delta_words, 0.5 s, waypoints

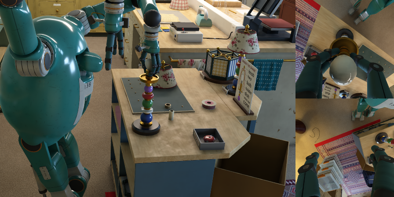R -87 403 1162, 0 100 0, 13 0 99, 126, tips 0 -75 146, 12 74 147, -12 74 147. L 41 600 1580, 0 100 -1, -65 1 76, 25, tips 0 21 145, 12 -21 146, -12 -21 146. Base. Camera 1651, 2 42 91, 100 -6 0

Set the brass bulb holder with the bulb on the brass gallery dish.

R right 0 L right 0 ccw 49 open 7t500504500i500497500m500497500 B500500500
